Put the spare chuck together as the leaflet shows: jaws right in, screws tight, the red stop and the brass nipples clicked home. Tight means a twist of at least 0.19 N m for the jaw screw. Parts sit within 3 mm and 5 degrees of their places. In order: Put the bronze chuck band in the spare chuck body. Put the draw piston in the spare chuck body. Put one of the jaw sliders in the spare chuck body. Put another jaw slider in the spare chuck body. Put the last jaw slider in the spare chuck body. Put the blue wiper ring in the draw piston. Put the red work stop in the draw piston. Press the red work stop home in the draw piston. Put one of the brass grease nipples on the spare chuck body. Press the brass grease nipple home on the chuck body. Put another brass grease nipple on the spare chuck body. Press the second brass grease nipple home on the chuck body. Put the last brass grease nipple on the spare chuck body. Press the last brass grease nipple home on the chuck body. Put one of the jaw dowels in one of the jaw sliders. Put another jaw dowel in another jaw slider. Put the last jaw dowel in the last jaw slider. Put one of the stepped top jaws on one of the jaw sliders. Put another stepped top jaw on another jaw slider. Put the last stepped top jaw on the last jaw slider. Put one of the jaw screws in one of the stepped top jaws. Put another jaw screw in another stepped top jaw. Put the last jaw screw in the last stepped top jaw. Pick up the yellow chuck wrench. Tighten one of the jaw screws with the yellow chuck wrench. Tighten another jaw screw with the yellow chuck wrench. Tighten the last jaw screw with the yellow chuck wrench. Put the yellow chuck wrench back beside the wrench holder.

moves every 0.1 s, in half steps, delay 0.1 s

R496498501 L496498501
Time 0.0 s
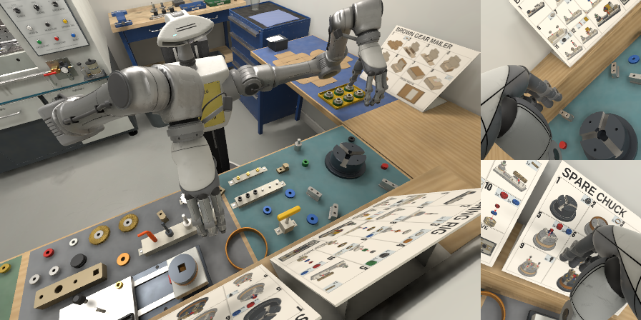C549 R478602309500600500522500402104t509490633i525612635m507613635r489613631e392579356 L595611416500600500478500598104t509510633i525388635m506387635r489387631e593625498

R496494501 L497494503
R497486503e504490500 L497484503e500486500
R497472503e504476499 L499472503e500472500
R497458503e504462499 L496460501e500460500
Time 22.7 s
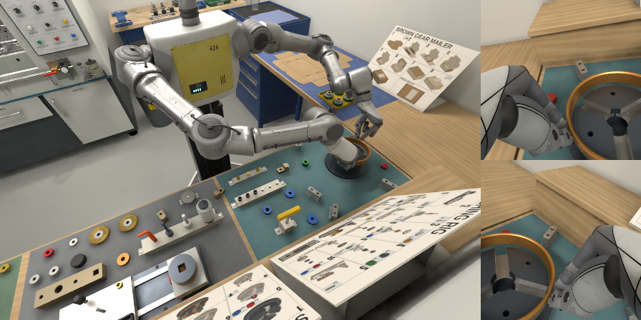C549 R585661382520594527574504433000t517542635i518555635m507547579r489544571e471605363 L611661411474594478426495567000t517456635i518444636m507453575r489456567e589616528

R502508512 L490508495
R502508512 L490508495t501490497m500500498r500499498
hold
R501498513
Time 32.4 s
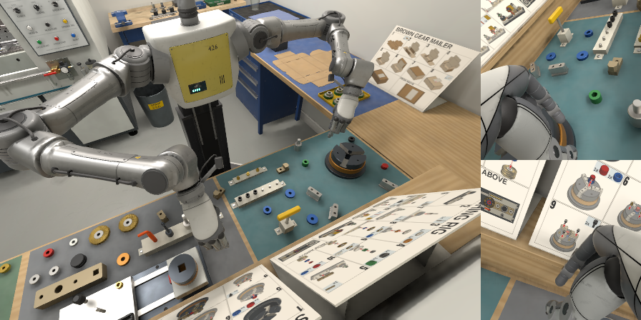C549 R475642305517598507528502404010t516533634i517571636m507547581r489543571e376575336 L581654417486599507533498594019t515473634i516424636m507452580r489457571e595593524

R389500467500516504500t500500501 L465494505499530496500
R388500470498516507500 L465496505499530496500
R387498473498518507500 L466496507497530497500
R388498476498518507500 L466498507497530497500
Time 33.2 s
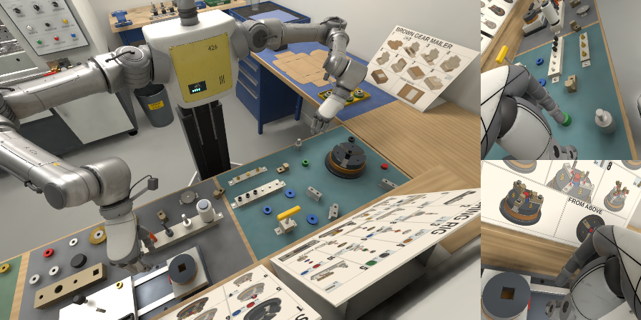C549 R430642294511599502504501400010t516533635i517571636m507547581r489543571e347568352 L568653419495600507570499572019t515473634i516424636m507452580r489457571e597597519

R385500495498516507500 L466502507497530497500
R387498500500516506500 L467502508497530497500
R386498505500518506500 L467502508497530499500
R387498507500518506500 L469504508496530500500
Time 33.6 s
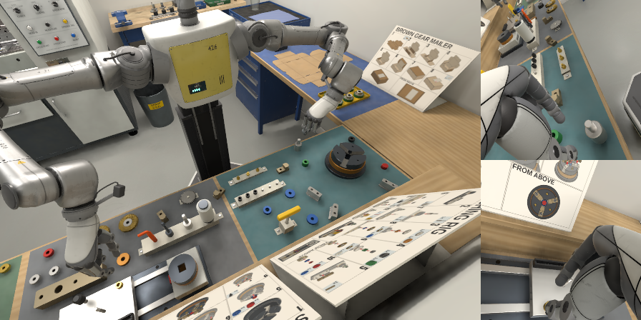C549 R406642293507600500492501400010t516533635i517571636m507547581r489543571e336564363 L561654420498600505584499555019t515473634i516424636m507452580r489457571e598601516

R387498511500518506500 L468506506496530500500
R389498517500516506500 L471510507496530500500
R392498520500516506500 L474512506496528500500
R405500521500514504500 L479512506496524500500
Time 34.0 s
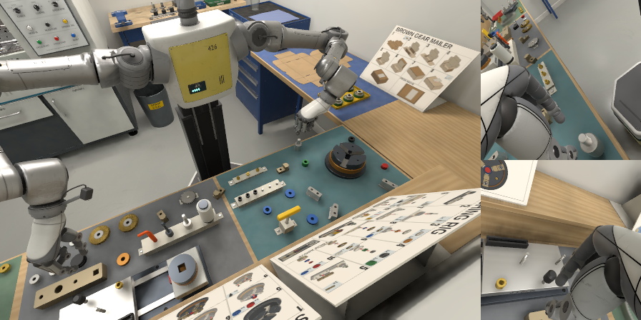C549 R385642294504600500481500402010t516533635i517571636m507547581r489543571e328558375 L555655421500600503592499538019t515473634i516424636m507452580r489457571e598605511

R420498520501512504500 L485512506497520499500
R438498517501510504500 L491510504497514499500
R456498515501508502500 L496508501500510500500
R478500509 L499504503
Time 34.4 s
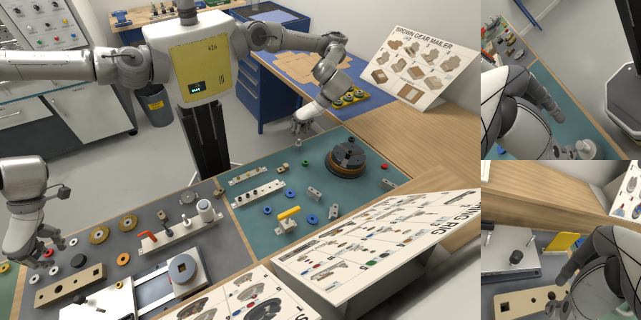C549 R367642298501600500472500404010t516533635i517571636m507547581r489543571e324554383 L552658422500600500597500523019t515473634i516424636m507452580r489457571e598608509

R493498505
hold
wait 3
R503498501 L503500503
hold
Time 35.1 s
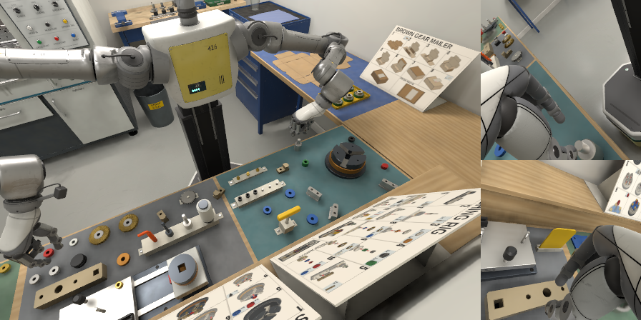C549 R365642299501600500471500404010t516533635i517571636m507547581r489543571e324553385 L552659422500600501598500522019t515473634i516424636m507452580r489457571e598609508

R503498503
hold
hold
L501508502
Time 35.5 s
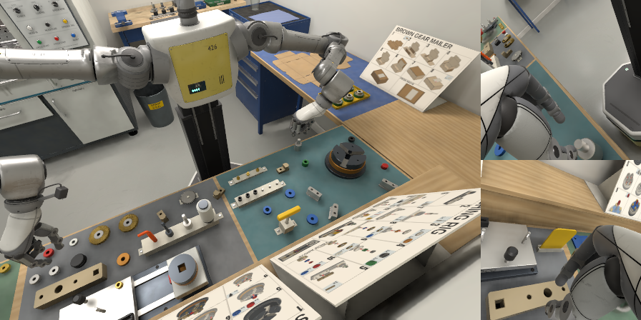C549 R366642299501600500471500404010t516533635i517571636m507547581r489543571e324553385 L552659422500600501598500522019t515473634i516424636m507452580r489457571e598609508

L501518502
L499522503
L499520503
L499512503
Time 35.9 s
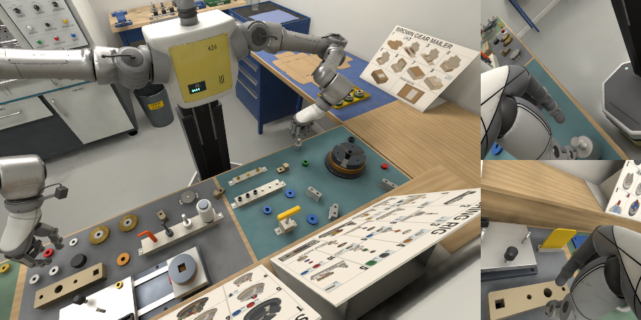C549 R366642299501600500471500404010t516533635i517571636m507547581r489543571e324553385 L552661422500600501598500522019t515473634i516424636m507452580r489457571e598611508

hold
hold
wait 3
L501506504
L503514503
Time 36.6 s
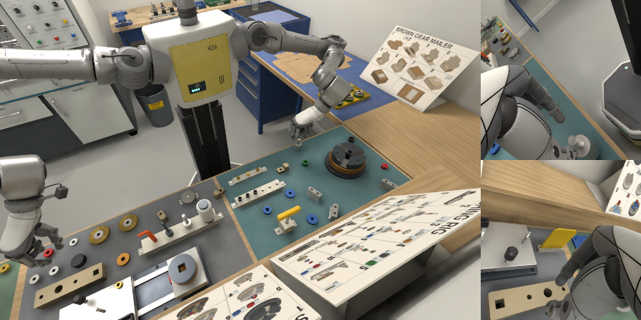C549 R366642299501600500471500404010t516533635i517571636m507547581r489543571e324553385 L552663422500600501598500522019t515473634i516424636m507452580r489457571e597612508

L503522501
L503526501
L503526501
L503520501
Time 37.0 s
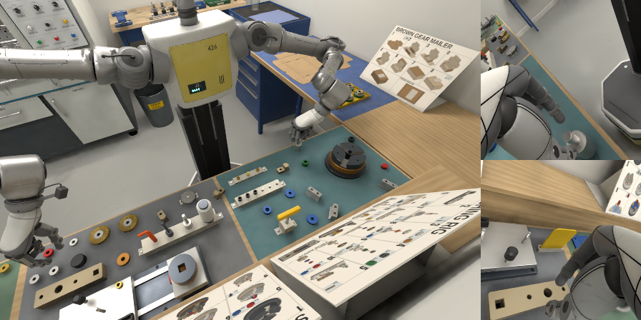C549 R366642299501600500471500404010t516533635i517571636m507547581r489543571e324553385 L553668422500600501598500522019t515473634i516424636m507452580r489457571e597614508

hold
hold
hold
Lt500497500i500505499
Lt501496500i500507499
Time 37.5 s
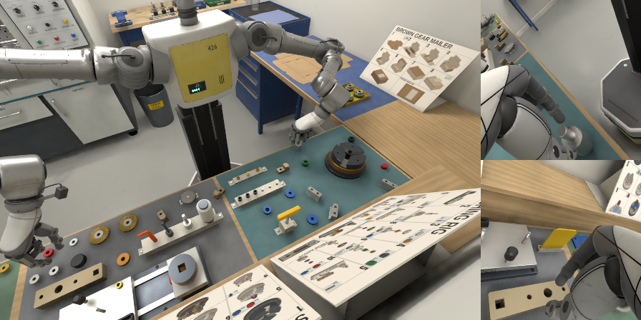C549 R366642299501600500471500404010t516533635i517571636m507547581r489543571e324553385 L553670421500600501598500522019t515473634i516424636m507452580r489457571e596616508

hold
Lt500497500i500503500
Lt500497500i500503500
Lt500497500
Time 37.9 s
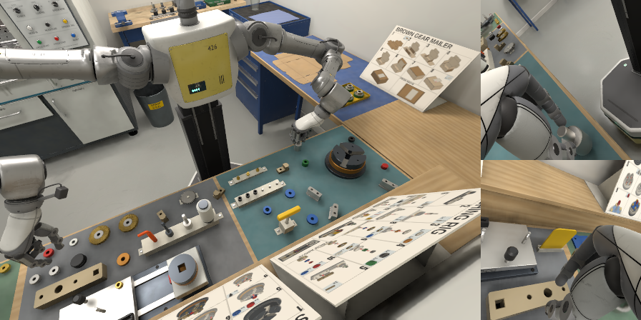C549 R366642299501600500471500404010t516533635i517571636m507547581r489543571e324553385 L553670421500600501598500522011t515469634i516430635m507452580r489457571e596616508

Lt500496500i500503500
Lt501496500i501503500
Lt501496500i501503500
Lt500496500i500503500
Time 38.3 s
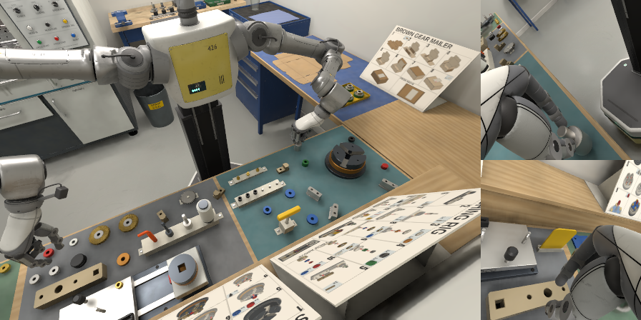C549 R366642299501600500471500404010t516533635i517571636m507547581r489543571e324553385 L553670421500600501598500522005t516465634i517434636m507452580r489457571e596616508

Lt500501500i500503500
Lt500500499i500501500
Lt501495499i501503499r500500499
Lt502491498i501508497m500500497r500500497
Lt502488497i501511496
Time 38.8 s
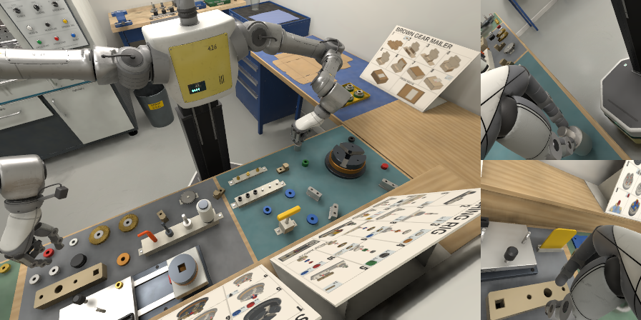C549 R366642299501600500471500404010t516533635i517571636m507547581r489543571e324553385 L553670421500600501598500522003t516463634i517436636m507452580r489457571e596615508

Lm500500496r500500497
L499496503t501489497m500500497r500500497
L499488503t501490497m500500497r500500497
L503474501498498501500t501490497m500500497r500500497
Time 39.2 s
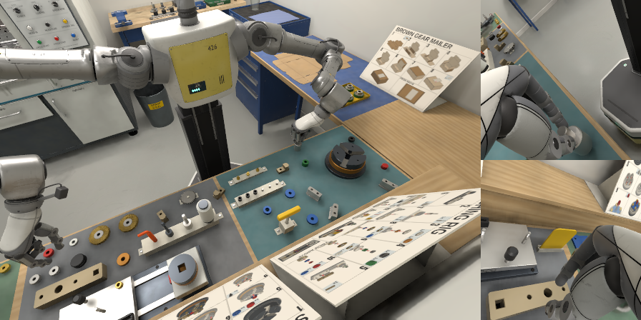C549 R366642299501600500471500404010t516533635i517571636m507547581r489543571e324553385 L553670422500600501598500522001t516462634i517437635m507452575r489457567e596615508

R499498503 L504458500498494501500t501490497m500500497r500499497
L517440494500488500500t501489497m500500497r500499497
L536426482500482500500t501489497m500500497r500499497
L557424470500478500500t501489497m500500497r500499498
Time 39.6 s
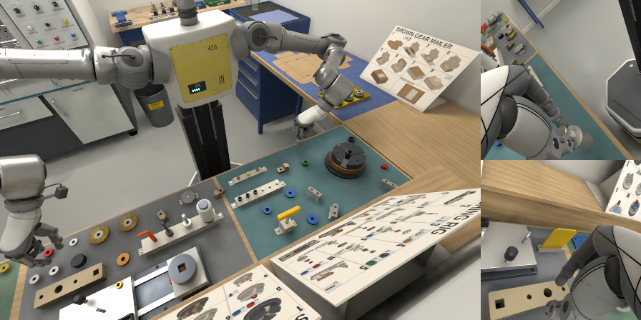C549 R366642299501600500471500404010t516533635i517571636m507547581r489543571e324553385 L556661420500600500596500528001t516462634i517437635m507452572r489456563e597611509

L574432459500476500500t501490497m500500497
L585446455500476500500t501490497r500498499
L593458452500476500500t501489497m500499498
L595472451500476500500t501489497
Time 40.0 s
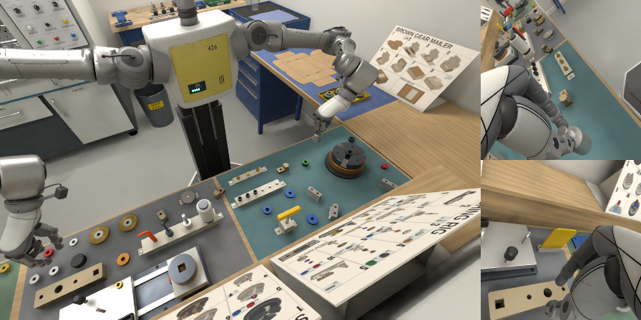C549 R366643299501600500471500404010t516533635i517571636m507547581r489543571e324553385 L571648412500600500590500543001t516462634i517437635m507452568r489454561e600603506

L598482448499476498500t500489497
L594496449499478498500t500489496
L587510454499478498500t500489496
L568520465499482498500t500489496
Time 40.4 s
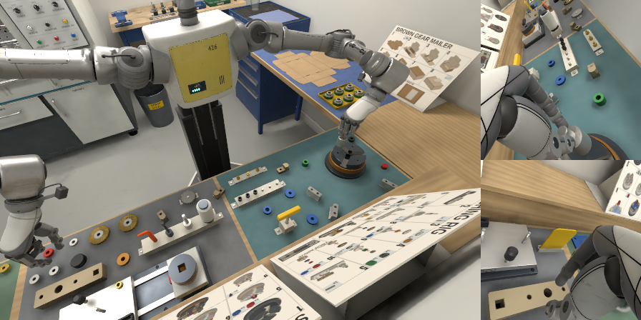C549 R366642299501600500471500404010t516533635i517571636m507547581r489543571e324553385 L591646401499600501582500557002t517462634i517437635m507451567r489453560e601604499

L540524481499488496500t500490497
L516518492499494496500t500490497
Lt500490497
L499500503t500489497
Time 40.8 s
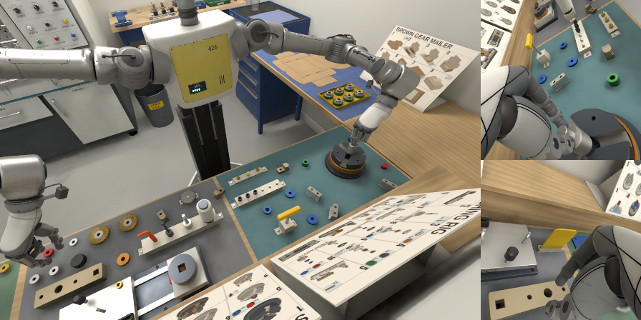C549 R366642299501600500471500404010t516533635i517571636m507547581r489543571e324553385 L599650396500600500577500564002t517462634i517437635m507451567r489453560e601607494

Lt500489497
Lt500489497
L499500503t500489497
L498502501t500489496
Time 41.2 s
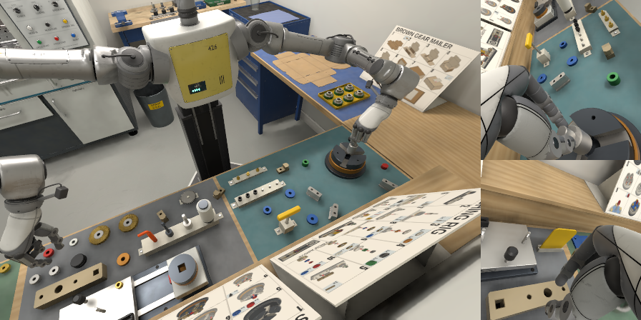C549 R366642299501600500471500404010t516533635i517571636m507547581r489543571e324553385 L599650396500600500577500564002t516462634i517437635m507451567r489453560e601607494

L496504501t500489496
L496506501t500489496
Lt500489497
L499500503t500489497
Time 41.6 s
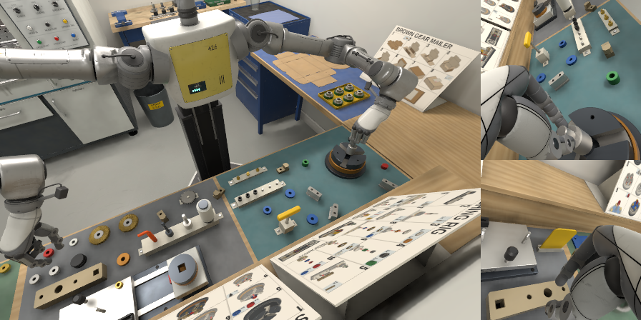C549 R366642299501600500471500404010t516533635i517571636m507547581r489543571e324553385 L598652396500600500577499564002t517462634i517437635m507451567r489453560e601608494

Lt500489497
Lt500489496
Lt500489496
L499498503502500499500t500489496
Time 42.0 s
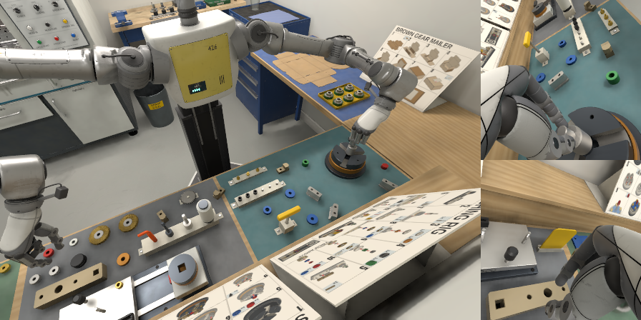C549 R366642299501600500471500404010t516533635i517571636m507547581r489543571e324553385 L598652396500600500577499564002t517462634i517437635m507451567r489453560e601608494

L499500503t500489497
L498504501t500489497
L498506501t500489497i502510497
L499506503t500489496
